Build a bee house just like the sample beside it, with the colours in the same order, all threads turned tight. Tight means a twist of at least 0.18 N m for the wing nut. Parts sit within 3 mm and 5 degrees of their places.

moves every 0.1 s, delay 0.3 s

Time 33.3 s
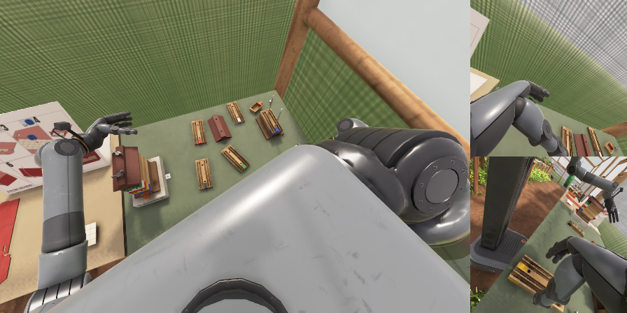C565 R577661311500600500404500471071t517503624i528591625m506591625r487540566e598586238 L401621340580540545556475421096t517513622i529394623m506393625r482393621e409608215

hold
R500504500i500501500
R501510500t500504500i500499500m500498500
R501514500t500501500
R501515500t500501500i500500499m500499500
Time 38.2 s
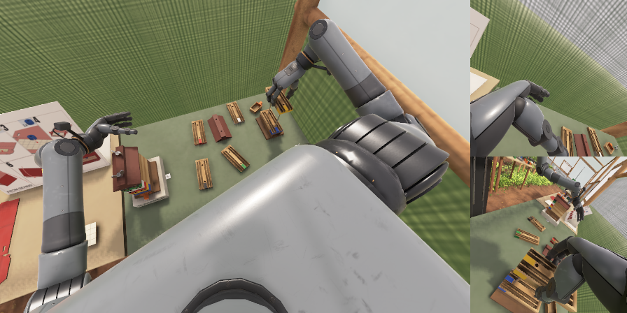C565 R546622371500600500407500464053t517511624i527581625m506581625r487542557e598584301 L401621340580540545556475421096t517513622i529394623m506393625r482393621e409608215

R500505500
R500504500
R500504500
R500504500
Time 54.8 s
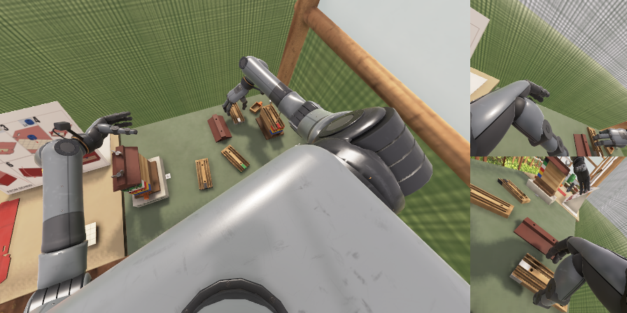C565 R501664393500600499406500466069t517504624i527589625m506590625r487540566e553597325 L401621340580540545556475421096t517513622i529394623m506393625r482393621e409608215

R500508500t500504500i499495500m500495500
R500504500t500504500i500495500m500495500
Rt500504500i500499500m500495500
Rt500501500m500500501
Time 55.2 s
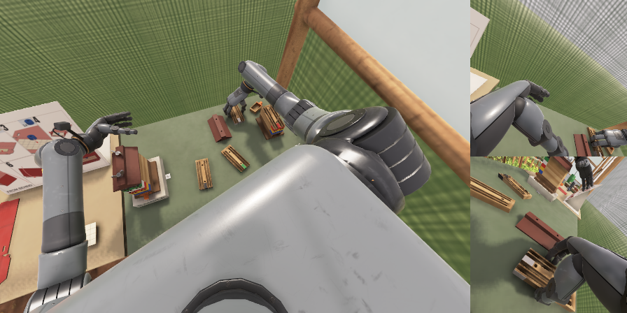C565 R500669393500600499406499466059t517509624i527584625m506585624r487540567e551597326 L401621340580540545556475421096t517513622i529394623m506393625r482393621e409608214

Rt500506500i500497500m500498500r500500499
Rt501511499i500494500m500496499r500500497
Rt501514499i499493500m500494499
Rt501513499m500494499r500500497
Rt501514499i499492500m500493499r500500497
Rr500500497
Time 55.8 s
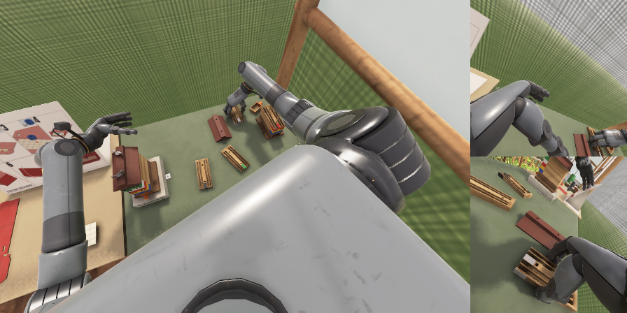C565 R500670393500600499406500466054t517511624i527582625m506582625r487540566e550597326 L401621340580540545556475421096t517513622i529394623m506393625r482393621e409608215

Ri499492499r500500497
hold
R500498500r500500497
R501493500
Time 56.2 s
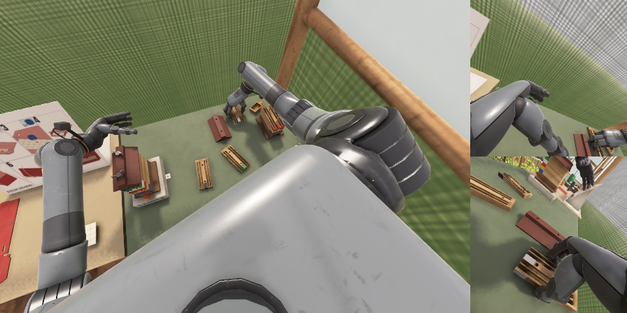C565 R500670393500600499406500466053t517512624i527582625m506582625r487540562e550597326 L401621340580540545556475421096t517513622i529394623m506393625r482393621e409608215

R502483499
R504474497r500501499
R509463495
R515455493
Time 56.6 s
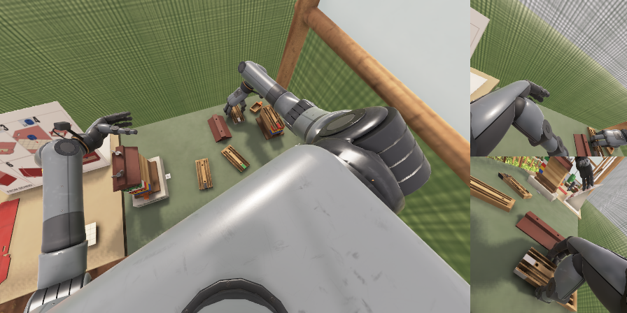C565 R501668393500600499406500466053t517512624i527581625m506582625r487540559e551597326 L401621340580540545556475421096t517513622i529394623m506393625r482393621e409608214

R519452491r500501499
R523452489
R527454487499500501500
R530457485
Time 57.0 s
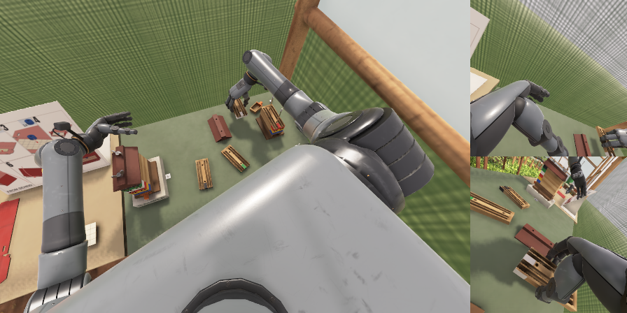C565 R506651391500600500406500466053t517512624i527581625m506582625r487541558e564596322 L401621340580540545556475421096t517513622i529394623m506393625r482393621e409608215

R534463484
R537469482
R541476481
R543482480499500501500
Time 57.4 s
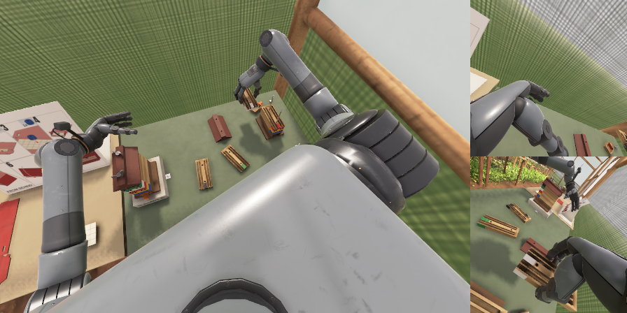C565 R516633386499600500406499466053t517512624i527581625m506582625r487542557e574594318 L401621340580540545556475421096t517513622i529394623m506393625r482393621e409608215

R542489481e527492476
R538495482e528486478
R528500487e521488483
R517504492
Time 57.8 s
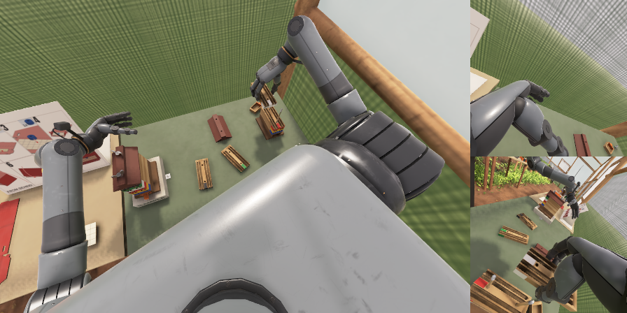C565 R533622377499600500406499466053t517512624i527581625m506582625r487542557e587592309 L401621340580540545556475421096t517513622i529394623m506393625r482393621e409608215

R507505497
R502504499
hold
hold
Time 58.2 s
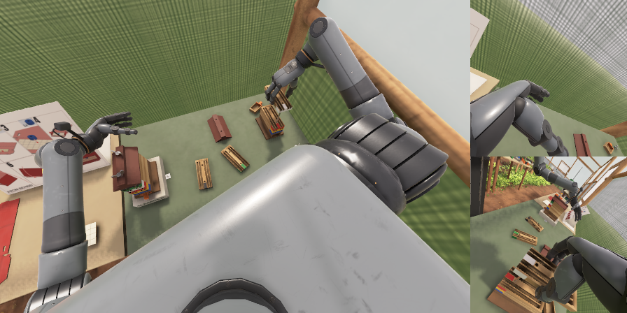C565 R546622371498600500406498466053t517512624i527581625m506582625r487542557e595588301 L401621340580540545556475421096t517513622i529394623m506393625r482393621e408608215

R500500500
R500500500
hold
R500501499501499499500
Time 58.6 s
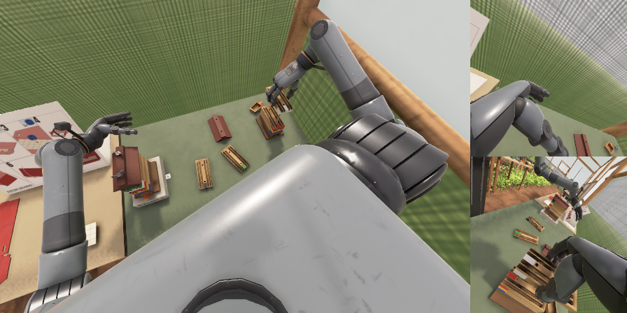C565 R546622371499600499406498466053t517512624i527581625m506582625r487542557e596588301 L401621340580540545556475421096t517513622i529394623m506393625r482393621e409608215

R500503498
R500504499501500499500
R500504500
R500505500
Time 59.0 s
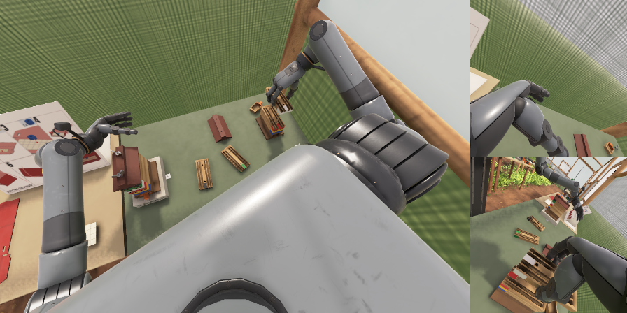C565 R546623371500600500406500465053t517512624i527581625m506582625r487542557e596588301 L401621340580540545556475421096t517513622i529394623m506393625r482393621e409608214

R500505500
R500504500
R500504499
hold
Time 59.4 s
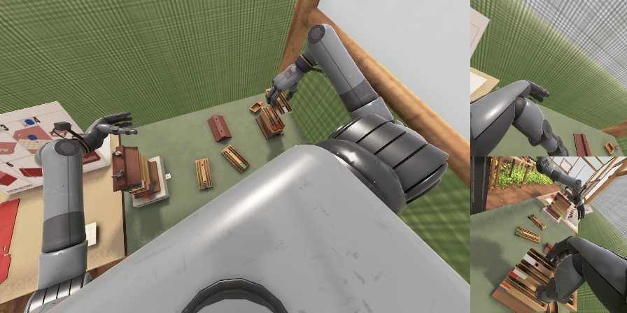C565 R546625371500600500406500465053t517512624i527581625m506582625r487542557e596588300 L401621340580540545556475421096t517513622i529394623m506393625r482393621e409608215

hold
hold
R500506500
R500513500
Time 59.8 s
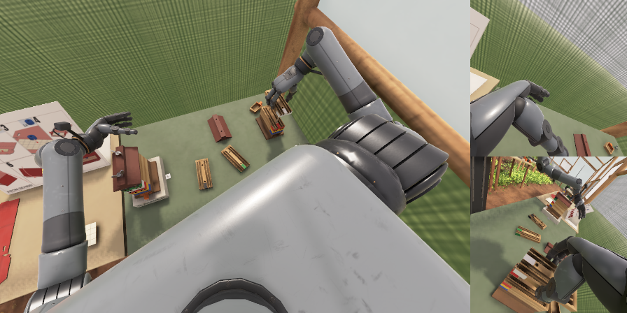C565 R546627371500600501406500465053t517512624i527581625m506582625r487542557e595589300 L401621340580540545556475421096t517513622i529394623m506393625r482393621e409608215

R500520500
R500526500
R500529500
R500528500
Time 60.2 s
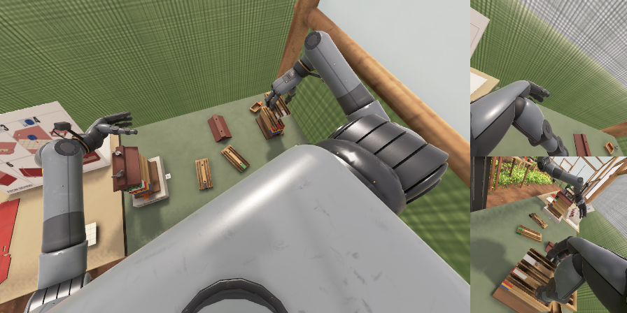C565 R546632371500600500406500465053t517512624i527581625m506582625r487542557e595590300 L401621340580540545556475421096t517513622i529394623m506393625r482393621e409608215

R500523500
R500518500t501511499i500495500m500495499r500501500
R500512500t500504500i500498500m500498500
R500506499t500499500i500501500m500501500r500499500
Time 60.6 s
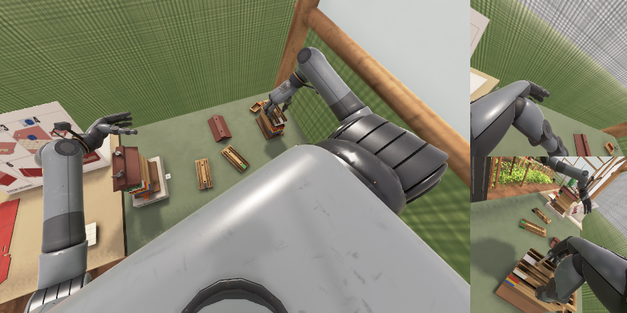C565 R546644371500600500406500465053t517512624i527581625m506582625r487542557e593593299 L401621340580540545556475421096t517513622i529394623m506393625r482393621e409608214

Rt500499500i500501500m500501500r500499500
R500500500t500498500i500502500m500502500
R500500500t500498500i500502500m500502500
Rt500494500i501505500m500505500r500500502
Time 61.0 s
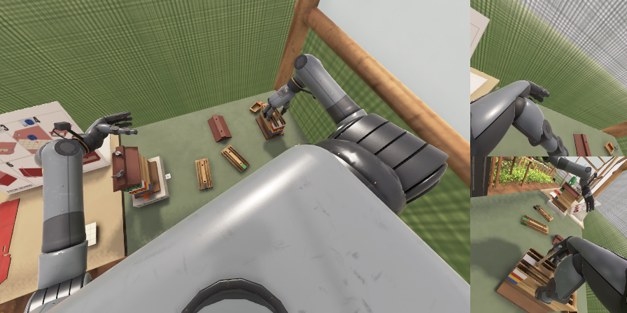C565 R546647371500600500406500465056t517510624i527583625m506583625r487542557e592594299 L401621340580540545556475421096t517513622i529394623m506393625r482393621e409608215

Rt500494500i501507500m500507500r500499505
Rr500499505
Rr500499506
R500498500r500500505
R500493500r500500504
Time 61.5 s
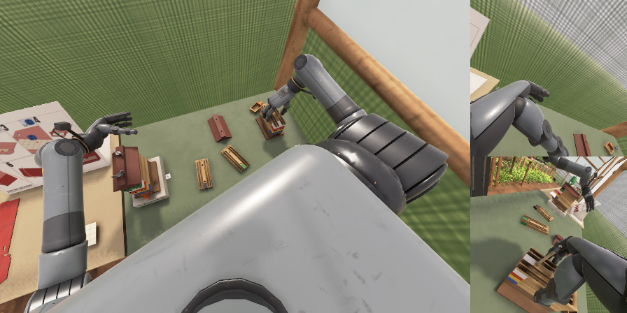C565 R546647371500600500406500465069t516504624i527590625m506590625r487541561e592594299 L401621340580540545556475421096t517513622i529394623m506393625r482393621e409608215

R500485500
R500476499
R496471499
R487474500502499500500
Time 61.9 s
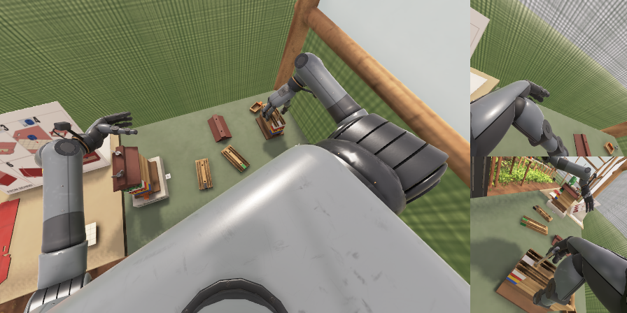C565 R546644371500600501406500465071t516503624i528591625m506591625r487540566e593593299 L401621340580540545556475421096t517513622i529394623m506393625r482393621e409608214

R476484500504498500500
R464498499507497501500
R456509496510495502500
R452515491512493503500
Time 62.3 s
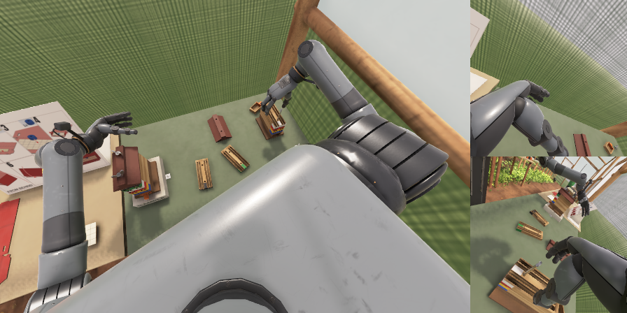C565 R542634371500600503407501464071t516503624i528591625m506591625r487540566e594592299 L401621340580540545556475421096t517513622i529394623m506393625r482393621e408608215

R452518485513491504500
R455520478511490504500
R460521472506490502500
R465521466499489500500
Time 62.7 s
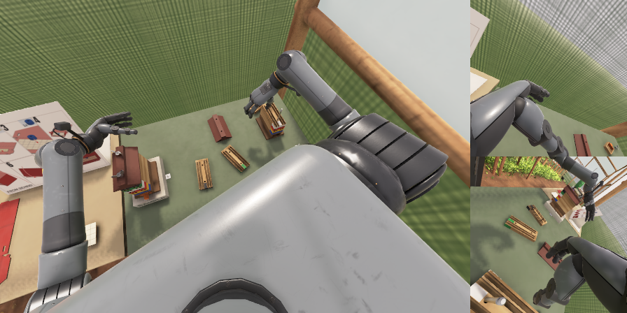C565 R523638369496598518410505457071t516503624i528591625m506591625r487540566e590596299 L401621340580540545556475421096t517513622i529394623m506393625r482393621e409608214

R472521461493489498500
R479520456489490496500
R487519454488492494500
R493518452489494494500
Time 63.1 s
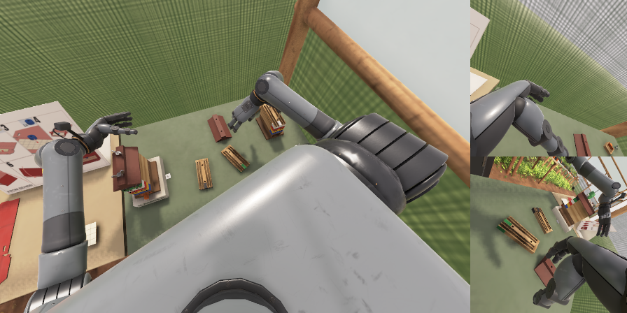C565 R505649354492598519419505442071t516503624i528591625m506591625r487540566e585601297 L401621340580540545556475421096t517513622i529394623m506393625r482393621e409608215

R497517454491495496500
R501516462494497497500
R502514473496499498500
R501510485
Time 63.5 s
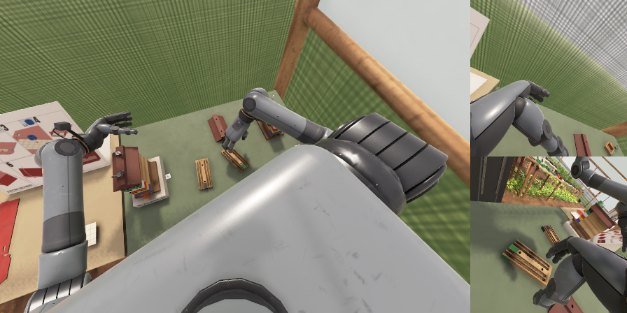C565 R501656335498600505425502434071t516503624i528591625m506591625r487540566e584603296 L401621340580540545556475421096t517513622i529394623m506393625r482393621e409608214

R501507494
hold
R500501500
hold
